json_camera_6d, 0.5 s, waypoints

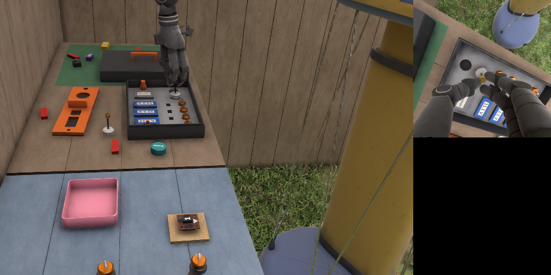R -109 -188 1306, 3 88 48, 55 39 -74, 0, tips 0 -13 176, 15 14 179, -15 6 176. Base. Camera 1412, 7 -85 -52
{"arm": {"position": [-0.109, -0.188, 1.306], "rotation": [0.838, -0.285, 0.466, 0.545, 0.386, -0.744], "gripper": 0.000, "thumb": [0.000, -0.013, 0.176], "index": [0.015, 0.014, 0.179], "middle": [-0.015, 0.006, 0.176]}, "base": [0.000, 0.000, 0.000]}

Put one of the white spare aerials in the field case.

{"arm": {"position": [-0.109, -0.178, 1.312], "rotation": [0.837, -0.284, 0.467, 0.546, 0.387, -0.743], "gripper": 0.000, "thumb": [0.000, -0.007, 0.174], "index": [0.015, 0.004, 0.175], "middle": [-0.015, 0.006, 0.176]}, "base": [0.000, 0.000, 0.000]}
